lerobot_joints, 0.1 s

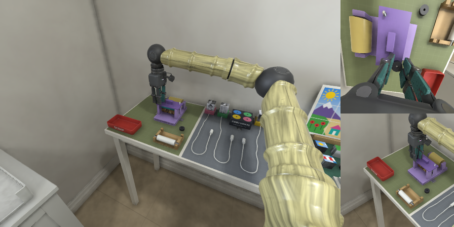R joints 108 48 82 92 103 96 -169, 795 -283 113, -1 0 -100, -53 85 0, 25. Torso joints 449. Base. Head -25 34. Camera 130 -38 497, 75 -35 -56, -42 -91 0
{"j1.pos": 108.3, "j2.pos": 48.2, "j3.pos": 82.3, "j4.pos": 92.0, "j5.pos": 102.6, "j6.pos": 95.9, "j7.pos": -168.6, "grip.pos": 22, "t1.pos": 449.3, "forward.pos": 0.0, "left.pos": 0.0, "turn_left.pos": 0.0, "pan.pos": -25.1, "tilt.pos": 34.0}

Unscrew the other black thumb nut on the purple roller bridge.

{"j1.pos": 108.3, "j2.pos": 48.1, "j3.pos": 82.3, "j4.pos": 92.2, "j5.pos": 102.2, "j6.pos": 95.6, "j7.pos": -168.3, "grip.pos": 0, "t1.pos": 449.3, "forward.pos": 0.0, "left.pos": 0.0, "turn_left.pos": 0.0, "pan.pos": -25.0, "tilt.pos": 34.0}
